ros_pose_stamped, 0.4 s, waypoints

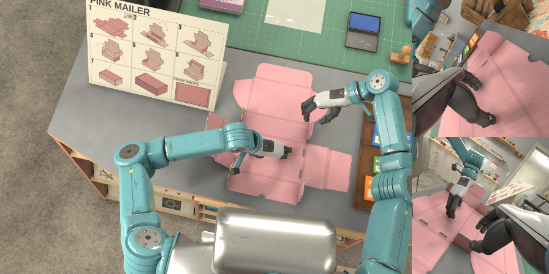R 584 -109 93, -20 13 -97, 0 99 14, 30, tips 15 24 124, 21 69 125, 4 69 125. L 471 4 17, 22 2 -98, -18 98 -2, 72, tips 13 -2 124, 21 -89 125, 4 -89 125. Base. Camera -19 97 1283, 37 8 -93, 22 -97 1
right_pose: {position: {x: 0.5836, y: -0.1087, z: 0.0931}, orientation: {x: 0.007, y: -0.992, z: -0.068, w: 0.102}}
right_gripper: {position: 0.0300}
right_thumb: {thumb_x: 0.0150, thumb_y: 0.0243, thumb_z: 0.1244}
right_index: {index_x: 0.0208, index_y: 0.0694, index_z: 0.1253}
right_middle: {middle_x: 0.0043, middle_y: 0.0691, middle_z: 0.1250}
left_pose: {position: {x: 0.4707, y: 0.0040, z: 0.0173}, orientation: {x: -0.092, y: 0.990, z: -0.001, w: 0.110}}
left_gripper: {position: 0.0716}
left_thumb: {thumb_x: 0.0131, thumb_y: -0.0024, thumb_z: 0.1240}
left_index: {index_x: 0.0206, index_y: -0.0889, index_z: 0.1250}
left_middle: {middle_x: 0.0044, middle_y: -0.0891, middle_z: 0.1252}
base: {forward: 0.0000, left: 0.0000, turn_left: 0.000}

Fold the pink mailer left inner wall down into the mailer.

right_pose: {position: {x: 0.5859, y: -0.1079, z: 0.0807}, orientation: {x: 0.007, y: -0.992, z: -0.068, w: 0.102}}
right_gripper: {position: 0.0296}
right_thumb: {thumb_x: 0.0152, thumb_y: 0.0231, thumb_z: 0.1245}
right_index: {index_x: 0.0208, index_y: 0.0693, index_z: 0.1256}
right_middle: {middle_x: 0.0042, middle_y: 0.0683, middle_z: 0.1250}
left_pose: {position: {x: 0.4718, y: 0.0072, z: 0.0012}, orientation: {x: -0.091, y: 0.990, z: -0.005, w: 0.106}}
left_gripper: {position: 0.0680}
left_thumb: {thumb_x: 0.0154, thumb_y: -0.0071, thumb_z: 0.1249}
left_index: {index_x: 0.0215, index_y: -0.0888, index_z: 0.1253}
left_middle: {middle_x: 0.0044, middle_y: -0.0885, middle_z: 0.1252}
base: {forward: -0.0005, left: 0.0004, turn_left: 0.000}
